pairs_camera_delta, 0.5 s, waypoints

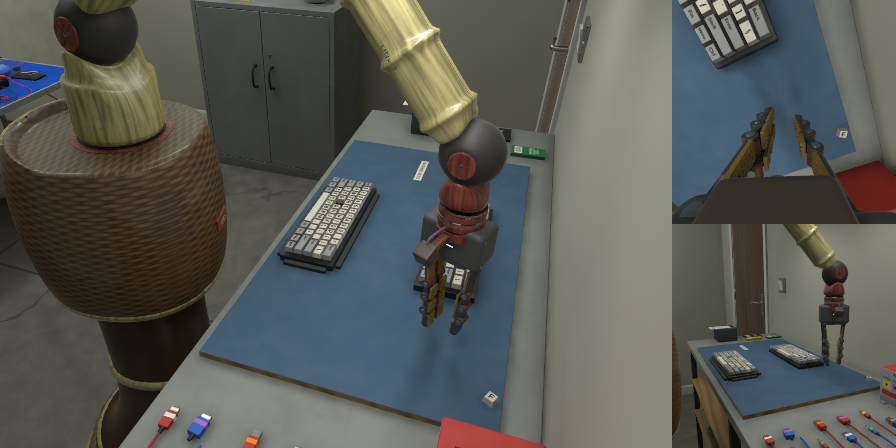R 166 139 819, -1 82 58, 76 37 -52, 28. Base. Camera 657, 0 -82 -57

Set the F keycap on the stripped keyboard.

position x=+52 y=+75 z=-75 rotation rx=-0.2 ry=+5.9 rz=+3.8
